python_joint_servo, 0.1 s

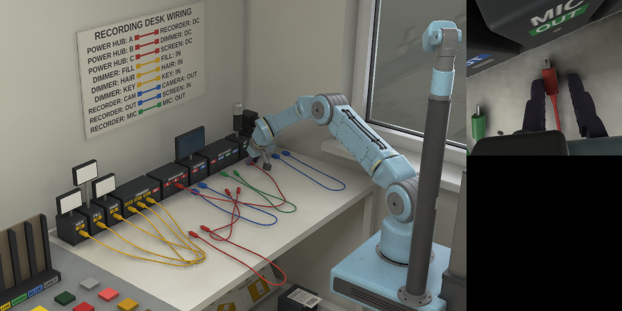R joints 21 64 9 61 -18 29 -6, 793 -216 16, 49 -11 -87, -21 -98 0, 24. Torso joints 522. Base. Camera -686 1741 1155, 57 -71 -41, -78 -62 1
arm.servo_j([0.366, 1.120, 0.154, 1.071, -0.320, 0.511, -0.102])
arm.gripper.move(0.024)
torso.move(0.522)
base.move(0.000, 0.000, 0.000)

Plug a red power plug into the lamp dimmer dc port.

arm.servo_j([0.365, 1.116, 0.153, 1.076, -0.319, 0.510, -0.101])
arm.gripper.move(0.000)
